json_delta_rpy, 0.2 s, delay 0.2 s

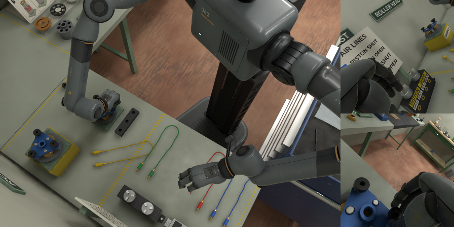R 491 -202 948, 0 -1 -100, -89 -46 0, 19, tips 17 29 123, 25 65 124, 6 65 124, -13 40 61. L 449 262 1070, 37 -9 -93, -84 39 -37, 36, tips 17 -21 124, 26 -73 125, 6 -73 125, -13 -40 67. Camera 598 357 2023, -24 -32 -92, -78 62 -1

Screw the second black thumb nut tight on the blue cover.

{"right": {"position": {"x": -0.4, "y": 0.3, "z": -0.1}, "rotation": {"roll": 0.1, "pitch": 0.0, "yaw": -22.4}, "grip": 0.05}}
